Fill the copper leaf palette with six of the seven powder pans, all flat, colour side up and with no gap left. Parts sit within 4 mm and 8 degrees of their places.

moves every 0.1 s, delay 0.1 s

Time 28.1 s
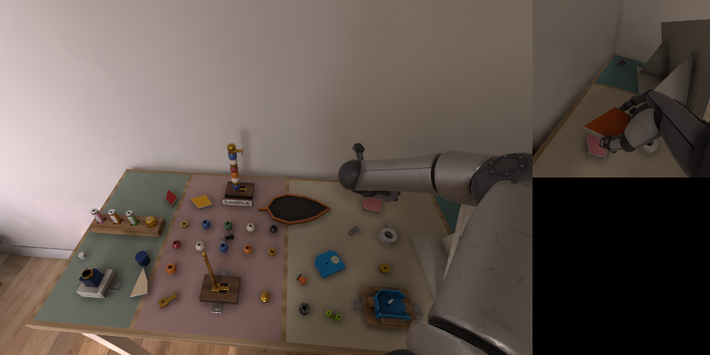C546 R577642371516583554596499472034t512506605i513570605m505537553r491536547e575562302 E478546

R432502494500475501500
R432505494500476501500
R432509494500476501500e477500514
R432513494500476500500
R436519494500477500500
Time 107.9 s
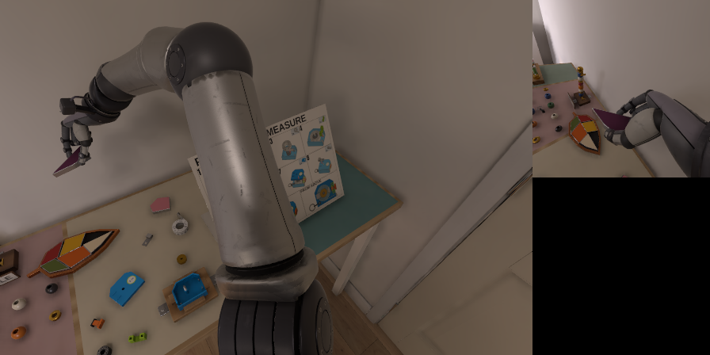C546 R398595353476585453413502549017t513519604i513560605m505538553r492536547e485534319 E421546

B512519515
B506510508
hold
Rt502508498r500501499
hold
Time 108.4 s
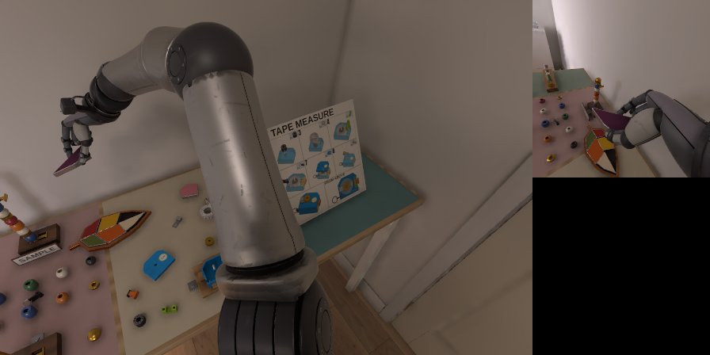C546 R398595353476585453413502549017t513519604i513560605m505538553r492536547e485534319 E421546

hold
hold
hold
hold
hold
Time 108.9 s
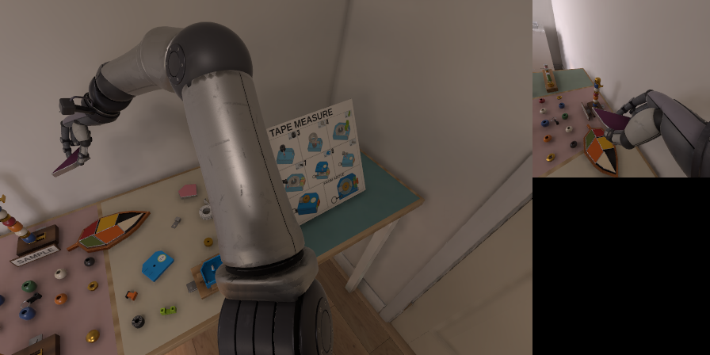C546 R398595353476585453413502549017t514519604i513560605m505538553r492537547e484534319 E421546

R499506497500498500500
R499515495499495501500
R500527491498490501500t500508499
R502535488497486502500
R504541484496482502500
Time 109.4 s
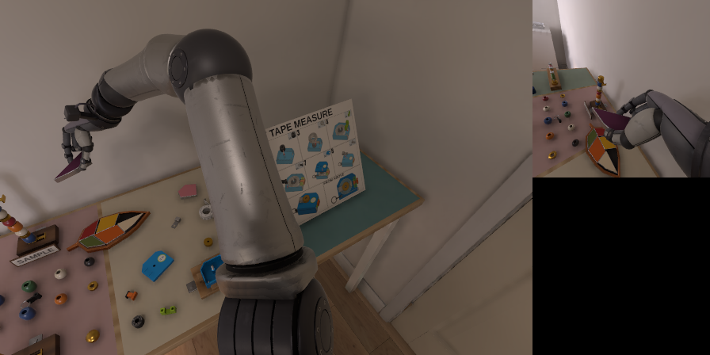C546 R398601351479584450410502543017t514519604i513560605m505538553r492537547e484539323 E421546

R505544481495480503500
R507547480495478502500
R507549479495478502500
R508552479495478502500
R508555478495479501500
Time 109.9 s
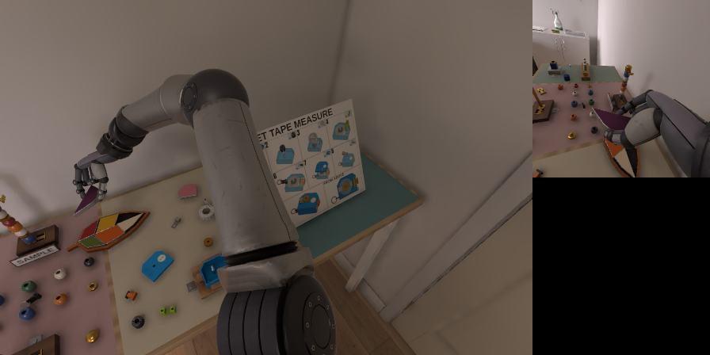C546 R400618343492580441401501516017t513519604i513560605m505538553r492537547e481551329 E421546

R509558478495481501500
R509559479496483501500
R508558481497487501500
R506554484498491500500
R505546488499495500500
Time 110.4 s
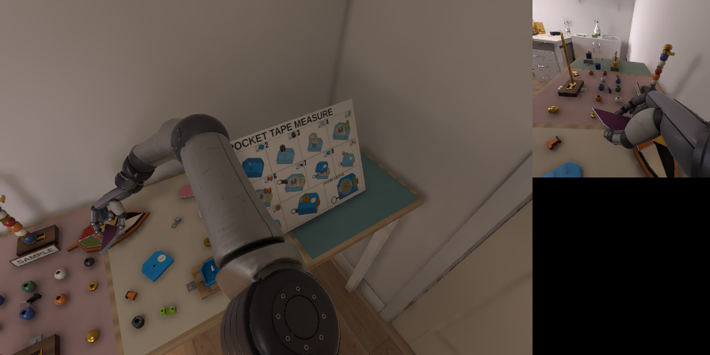C546 R404643335508576435401500488017t513519604i513560605m505538553r492537547e472570330 E421546

R504538492
R502527496
R501518498
R500512498
R501509499
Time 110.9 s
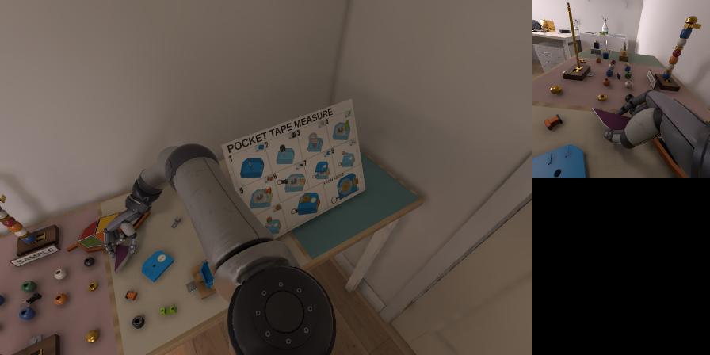C546 R406659332511575435401500483017t513519604i513560605m505538553r492537547e467582328 E421546

R501508499
R501506499
R500504499
R500502499t500507499i501494499
Rt500502500i500498500
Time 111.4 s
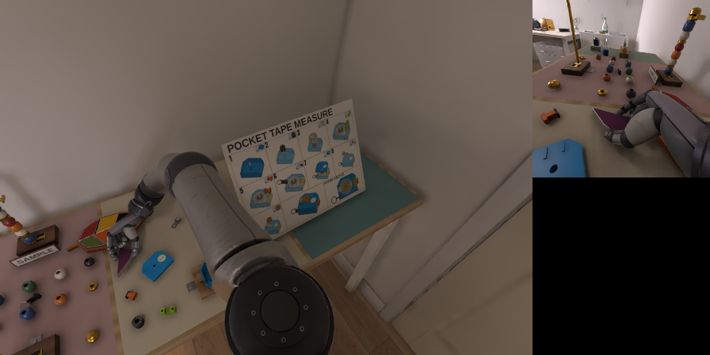C546 R406663332511575435401500484017t513519604i513560605m505538553r492537547e467585328 E421546

Rt500499500i500501500
Rt500498500i500502500
Rt500497500i500503500
Rt500496500i500504500
Rt500496500
Rm500499504r500499504
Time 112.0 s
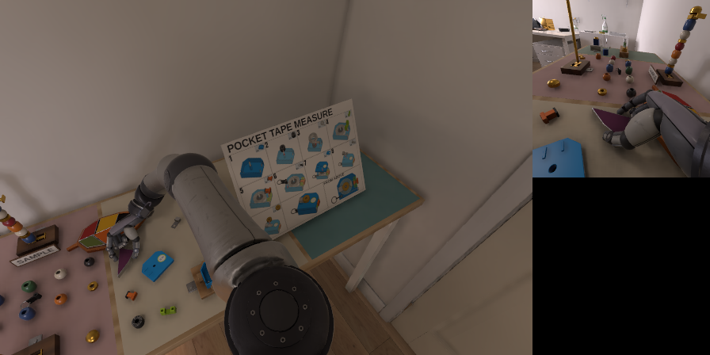C546 R406663332511575435401500484023t513515604i513564605m505538553r492537547e466586328 E421546

Ri500501500m500500505r500497505
Ri500501500m500500505r500499505
Rm500500505r500499505
Rm500500504r500499504
Rm500499504r500499503
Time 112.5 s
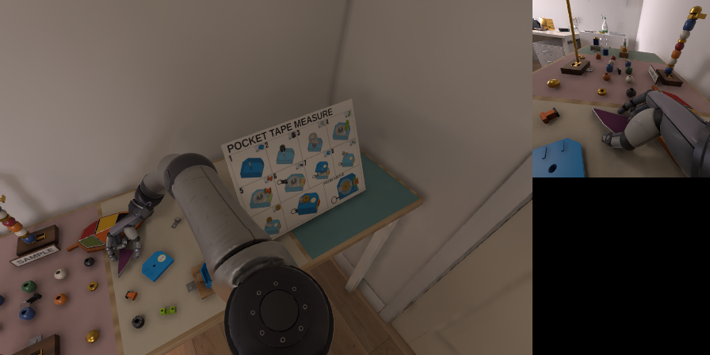C546 R406663332511575435401500484026t513513604i513566605m505537559r492535553e466586328 E421546

hold
hold
R501494499
R501489498
R501481498501500500500
R500475498502501499500t500497500i500503500
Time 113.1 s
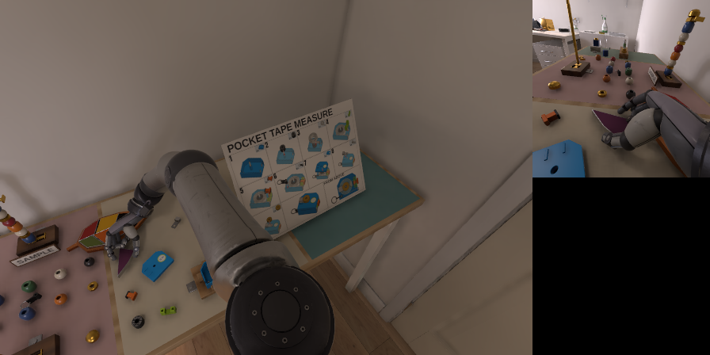C546 R406661332511575435401500484025t513513604i513566605m505536562r492534555e467584328 E421546

R500471499504508499500
R500472498505515498500
R501477497505520498500e527460508
R502484497505521498500
R502489497504522498500
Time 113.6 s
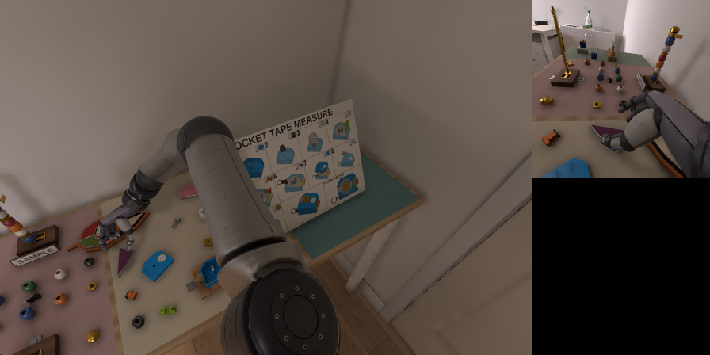C546 R405651331501579439400503501029t513510604i513569605m505536562r492534555e475570332 E421546

R502492497504523498500
R501493497503523498500
R501494497503523498500
R501495497503523498500
R501496497503523498500
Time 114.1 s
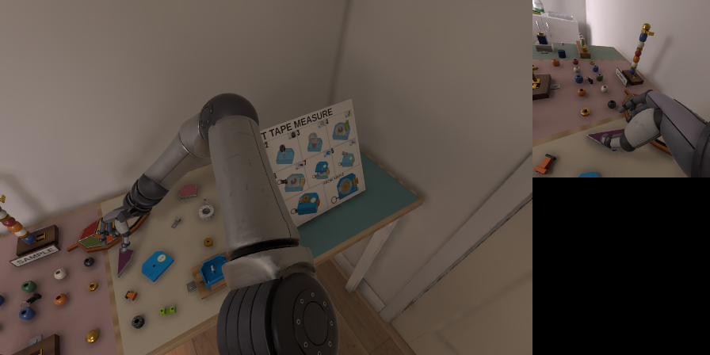C546 R405648331484582445406505535030t513510604i513569605m505536562r492534555e485561333 E421546

R501497497503523498500
R502497497502523497500
R501497497502523498500
R501498497502523498500
R501498496501523498500
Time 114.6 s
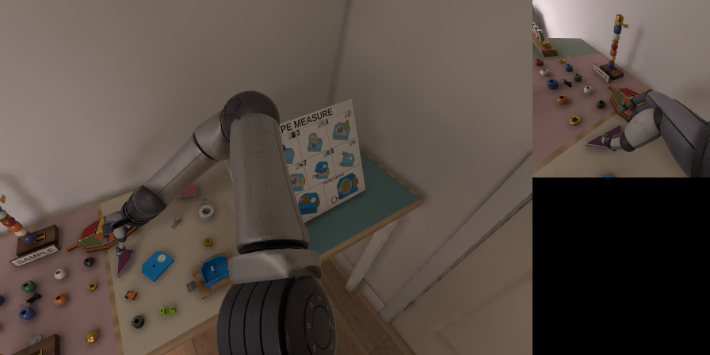C546 R405647330469585457424506565030t513510604i513569605m505536562r492534555e493561335 E421546

R501498496501523498500
R501499496501523498500
R501499497501524498500
R500499497501524499500
R500499496501524499500
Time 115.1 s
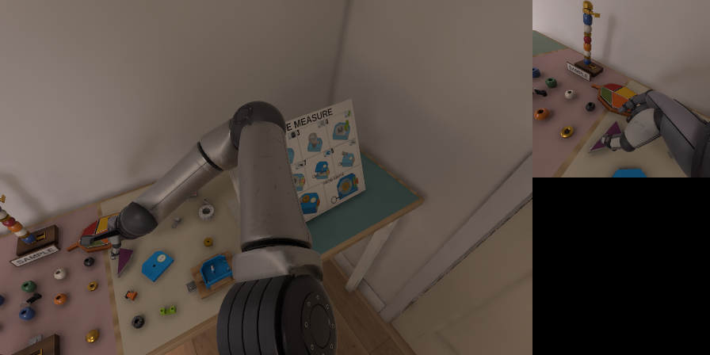C546 R405647330459586470452507587030t513510604i513569605m505536562r492534555e496566336 E421546

R500500496501523499500
R501500496501523499500
R501500496501523499500
R500500495500523499500
R500500495500523499500
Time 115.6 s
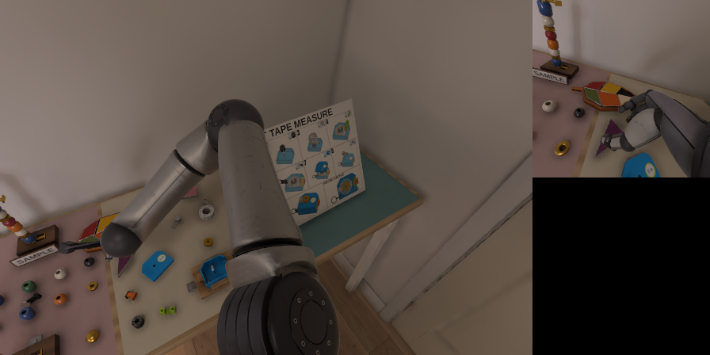C546 R405647329452587489488506599030t513510604i513569605m505536562r492534555e484563334 E421546

R500501495500523499500
R500501496501523499500
R500501496501523499500
R500501496501524499500
R500500495501524500500
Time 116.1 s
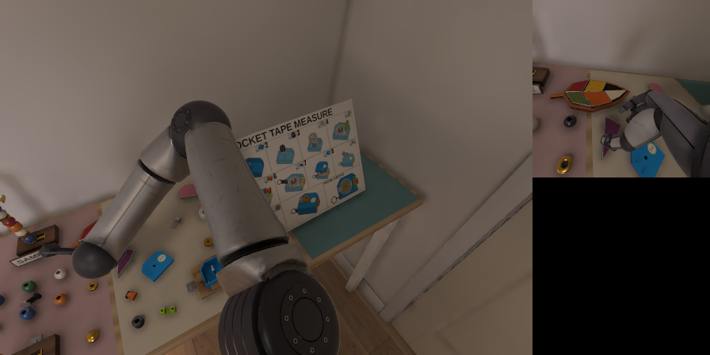C546 R405648328452588506523506597030t513510604i513569605m505536562r492534555e472562329 E421546

R500501495501523500500
R500501495500523500500
R500501496500523499500
R500501496501523500500e481507489
R500502495501523500500e481511489
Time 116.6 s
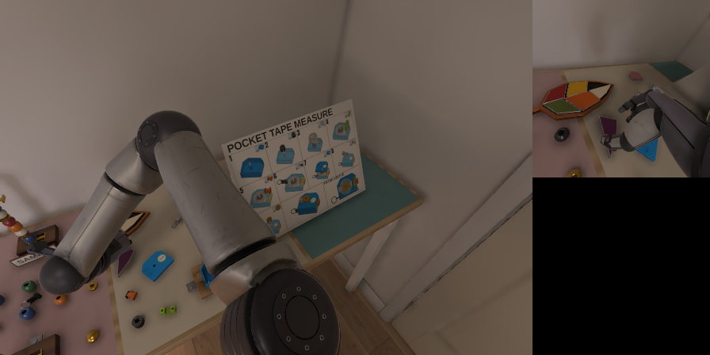C546 R405648327457588521552505585030t513510604i513569605m505536562r492534555e464563325 E421546

R500502495501523500500
R500502495501524499500
R500502495502523499500
R500502495502523499500
R500502496502523500500
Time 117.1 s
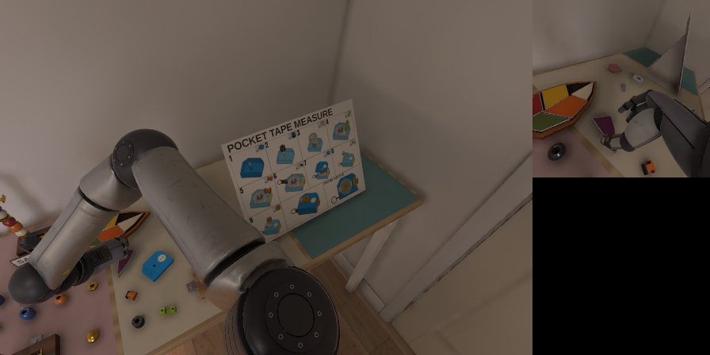C546 R405649326468587536578503562030t513510604i513569605m505536562r492534555e456567319 E421546

R500503496502524500500
R500503496502523500500
R500503495502523499500
R500504495502522499500
R500504496502520499500
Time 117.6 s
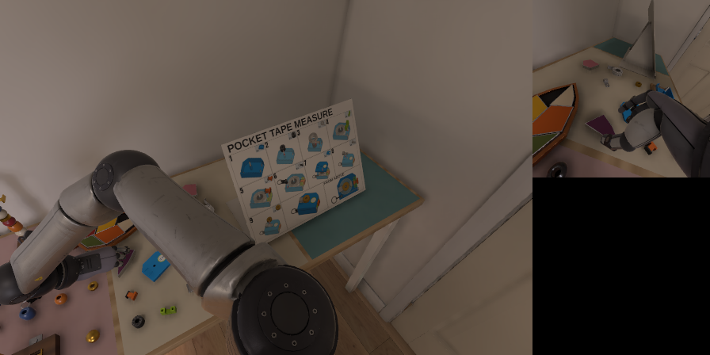C546 R406651325483586547595501531030t513510604i513569605m505536562r492534555e450572314 E421546

R500504497502517499500
R500503497502512500500
R501503497501507500500
R501502498501504500500
hold
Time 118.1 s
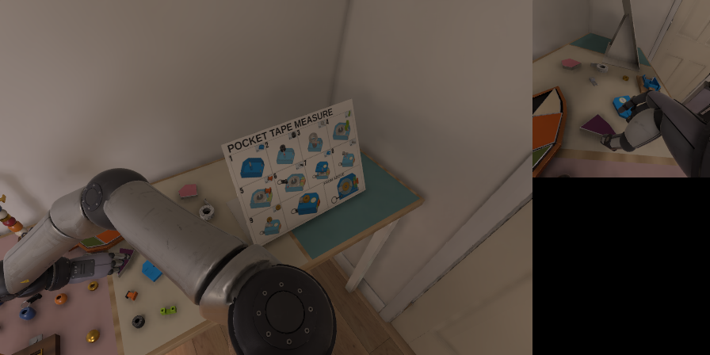C546 R406653324494585552599500511030t513510604i513569605m505536562r492534555e446577309 E421546

hold
hold
R500503501
R500507504
R500512507
R500515509
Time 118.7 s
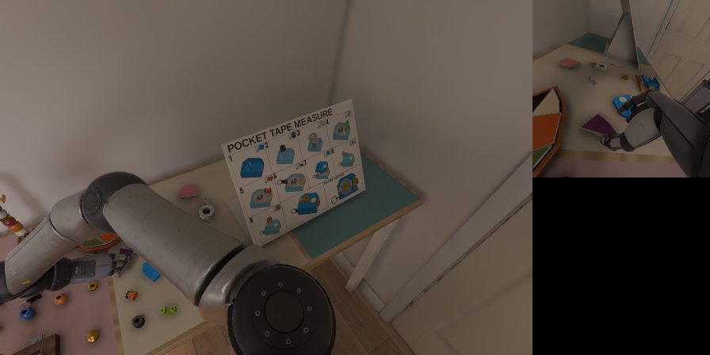C546 R406654325495585552599500510030t513510604i513569605m505536562r492534555e445579309 E421546

R501516509
R501515508
R501513507
R500510505t500505500i500496500
R500507503t500513500i500488500
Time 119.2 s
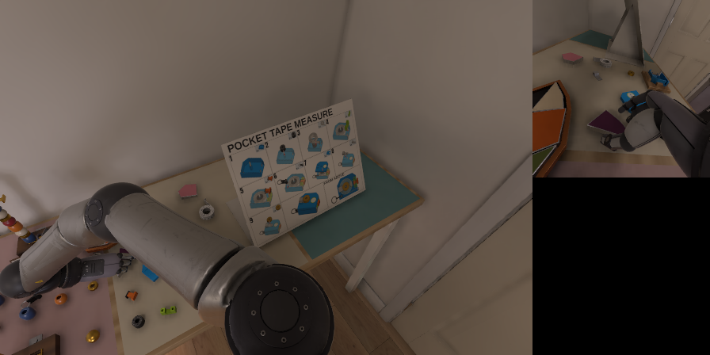C546 R406661329495585552599500510030t513510604i513569605m505536562r492534555e445583308 E421546

R500504501i500488500
Rt500503500i500497500
R501500500t500506499i501494499m500500498r500500498
Rt500508498i501492498m500500497
Rt500510498i501490498r500500497
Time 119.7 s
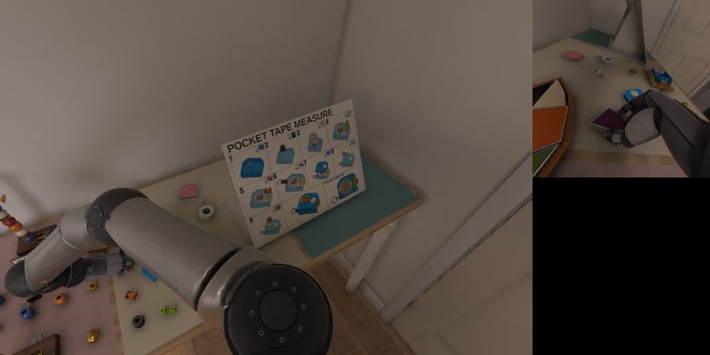C546 R406663330495585552599500510016t513519604i513560605m505536561r492534554e444585307 E421546

Rm500500497
Rm500500497r500500498
Rt501509498r500500498
Rm500500497r500500498
R501496499
R501492499m500500497r500500498
R500485500
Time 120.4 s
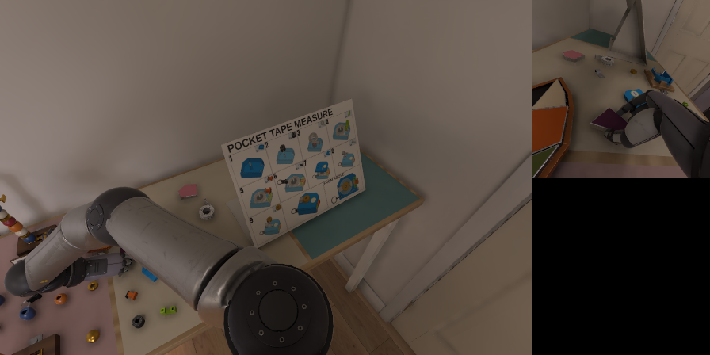C546 R406663330495585552599500510016t513520604i513560605m506536556r492534550e445585307 E421546

R499477502500499500500
R498474507500495500500m500501499r500501499
R497473513500488500500
R497478517500481500500
R498483518500478500500
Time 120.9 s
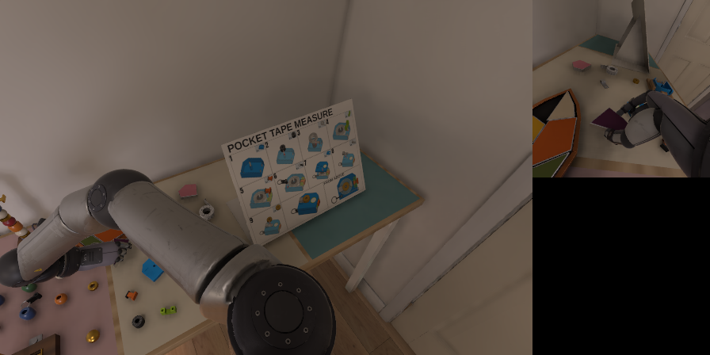C546 R405654333490585551598500519016t513520604i513560605m506537553r492535548e447579310 E421546

R498488517500477500500m500501499r500501499
R498492516500476500500
R497494515500476500500
R498495514500476500500
R498496514500477500500
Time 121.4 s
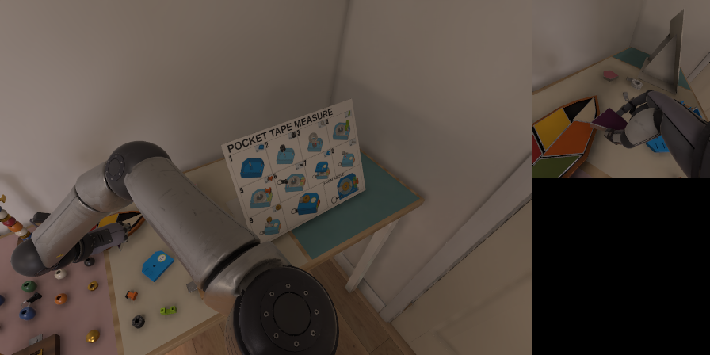C546 R403650341472585544584500555016t513520604i513560605m506538552r492536547e454570318 E421546

R498497514501477500500
R498498514501476500500
R497498514500476500500
R497498515500476500500
R498499515500477500500
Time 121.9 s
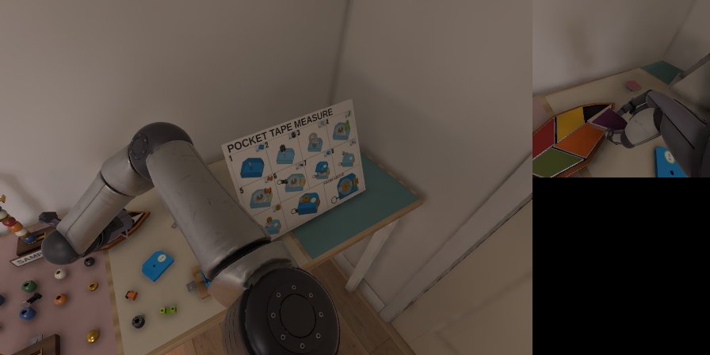C546 R401649347460585533562500578016t513520604i513560605m506538552r492536547e461567323 E421546

R498500514500476500500
R497500514500476500500
R497501514500476501500e525502514
R497502514500477501500e527504514
R497502515500477500500
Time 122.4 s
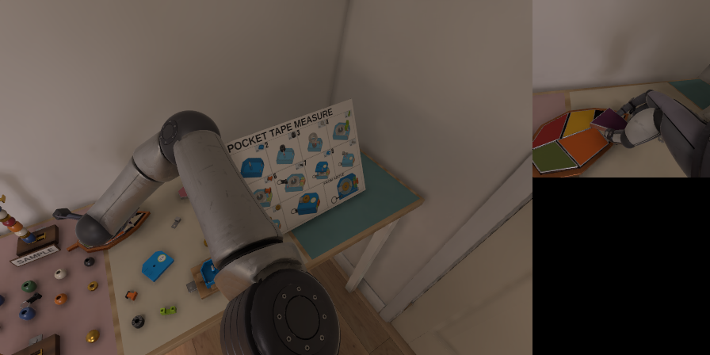C546 R399650353450585516531500595016t513520604i513560605m506538552r492536547e470565329 E421546

R497502515500477500500
R497503515500476500500
R497504514500476500500
R497505515500476500500
R497506515500477501500
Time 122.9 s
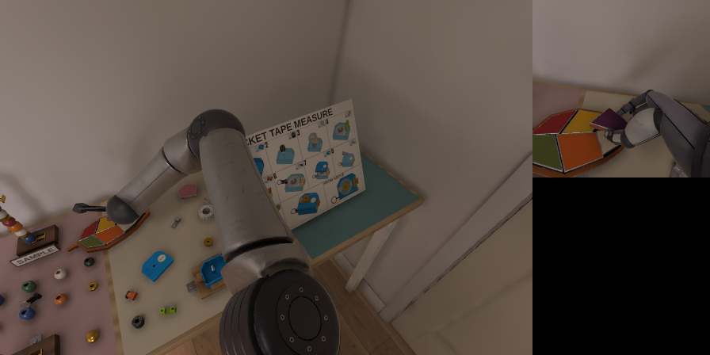C546 R398651359448586498496500600016t513520604i513560605m506538552r492536547e479568333 E421546

R496507515500478501500
R497510513500481500500
R498511510501486500500
R498511506501491500500
R499509503
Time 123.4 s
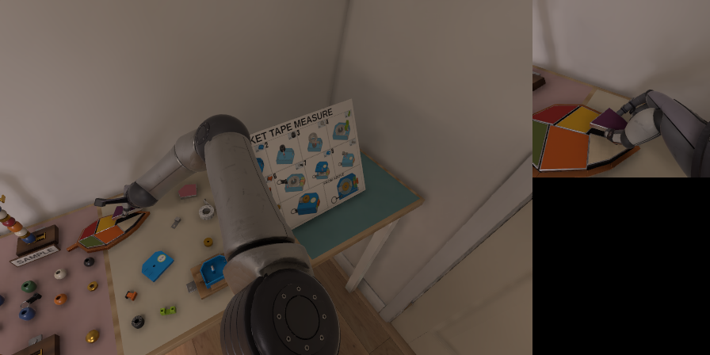C546 R396656364451585484468500595016t513520604i513560605m506538552r492536547e481571334 E421546

hold
hold
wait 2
R501500499499499500500
R501501498498499500500
R501502498498499499500
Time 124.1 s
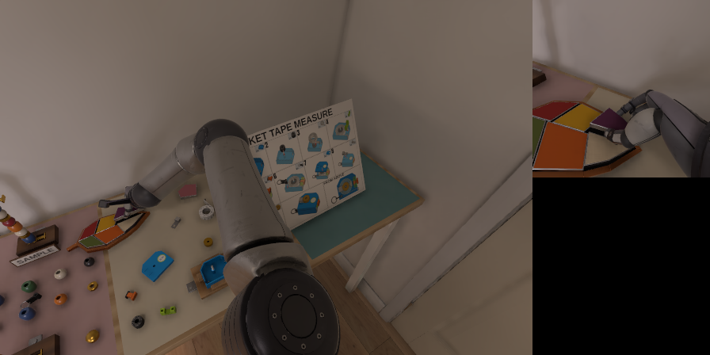C546 R396658365451585482466500594016t513520604i513560605m506538552r492536547e481573334 E421546

R500503498
R500503499
hold
R500501499
R500500497
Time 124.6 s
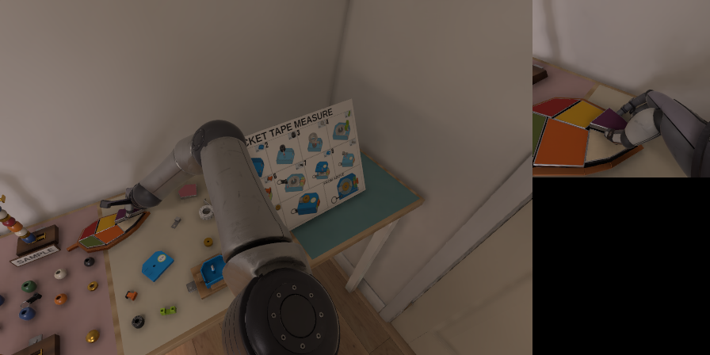C546 R396659365452585480465502594016t513520604i513560605m506538552r492536547e480573334 E421546

R499500496
R498500494500501500500
hold
R499500496499501500500
R499501497496500498500
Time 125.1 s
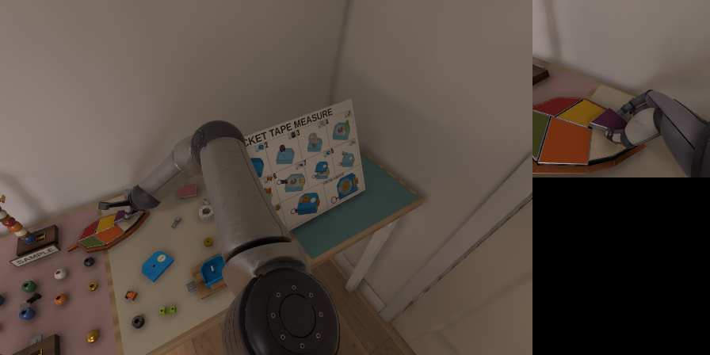C546 R396659364452585481465502594016t513520604i513560605m506538552r492536547e479573334 E421546

R499501499494500498500
R499501499493500497500
R499501500494500498500t500506499i500492498
Rt500502500i500497500
R500500500t500499500i500501500
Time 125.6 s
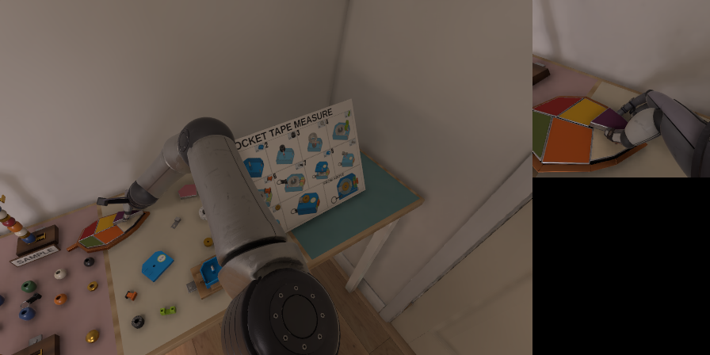C546 R395660363454585474466510593016t514520604i513560605m506538552r492536547e474570332 E421546

Rt500498500i501502500
Rt500497500i501503500
Rt499496500i500504500
hold
hold
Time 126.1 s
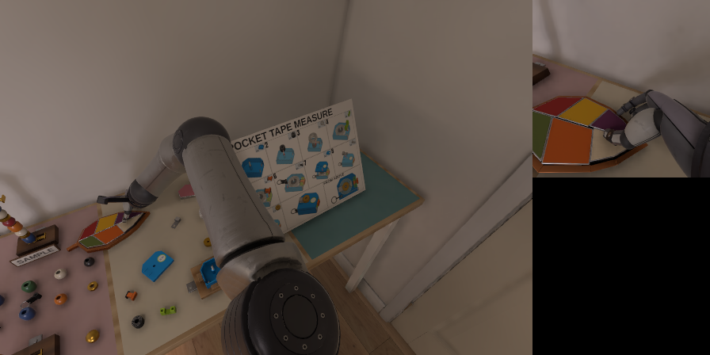C546 R395660364454585473466512593020t514518604i513564606m506538552r492536547e473570331 E421546

Rt499497500
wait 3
R500494499
R500489499
R501481500m500499502r500499502
R504474503t500496500i500504500m500499505r500499504
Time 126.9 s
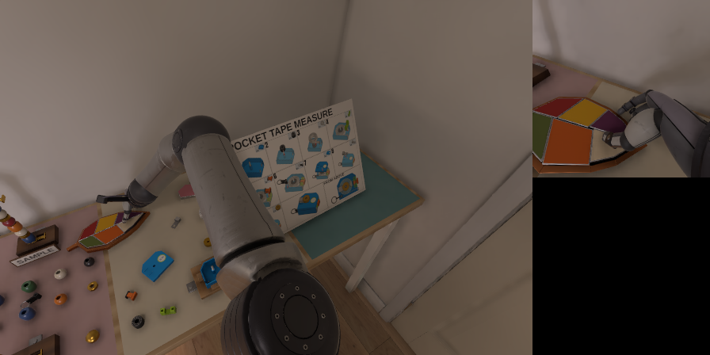C546 R395659364454585473466511593025t513514604i513566605m506538552r492536547e473568331 E421546

R512463511502500500500t500487500i500512500r500498505
R519454520503500501500t500482500i500517500m500500505r500499505
R527450528504500502500m500500505r500499504
R530451532505500502500r500500503
R531456532505500501500m500500503
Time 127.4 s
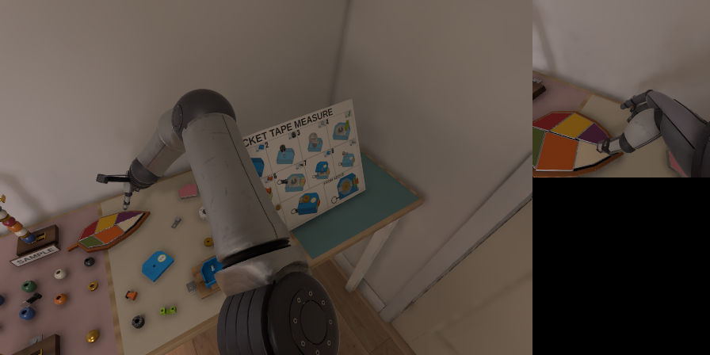C546 R401643370453585475466508594048t513498604i512582606m506537559r492534553e478556329 E421546

R530461531505500501500
R526469527504500501500
R522476522503500501500
R515483516503500501500
R510489510
